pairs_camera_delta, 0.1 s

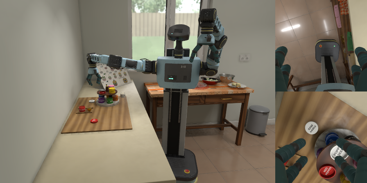R -368 -72 1674, 3 95 30, 82 -19 54, 51, tips 19 -34 131, 19 34 131, -19 33 131, -19 -34 132. L 353 -169 1046, 1 95 30, -99 -4 15, 112, tips 19 66 131, 19 -66 131, -19 -66 131, -19 66 131. Base. Camera 605, 0 -95 -30

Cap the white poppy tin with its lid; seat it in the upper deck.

R: position x=-35 y=+64 z=+8 rotation rx=-1.0 ry=-24.7 rz=-6.4 grip=-1 thumb thumb_x=+0 thumb_y=+0 thumb_z=+0 index index_x=+0 index_y=+0 index_z=+0 middle middle_x=+0 middle_y=+0 middle_z=+0 ring ring_x=+0 ring_y=+0 ring_z=+0 | L: position x=+0 y=+0 z=+0 | base forward=+0 left=+0 turn_left=+0.0
